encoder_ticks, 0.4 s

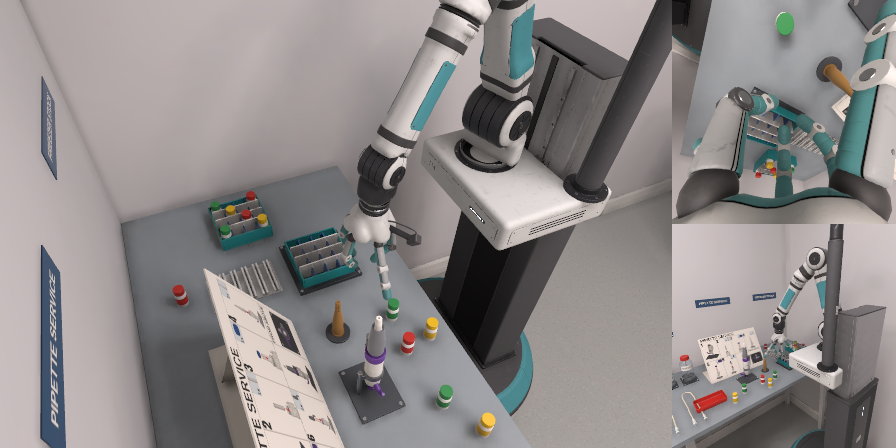R joints -16 8 139 -7 29 41, 408 84 153, 9 -4 -100, 94 -33 9, 33, tips 0 -24 147, 112 -36 130, 14 19 147, -14 20 146, -109 -35 133. Torso joints 712. Base. Camera 730 696 947, -27 -65 -71, -92 39 0
1867,2137,3635,1967,2373,2518,33,0,-24,147,112,-36,130,14,19,147,-14,20,146,-109,-35,133,712,0,0,2048

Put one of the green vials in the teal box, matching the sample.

1779,2154,3640,2009,2379,2229,33,0,-24,147,113,-36,128,15,20,147,-14,20,146,-112,-37,129,712,0,0,2048
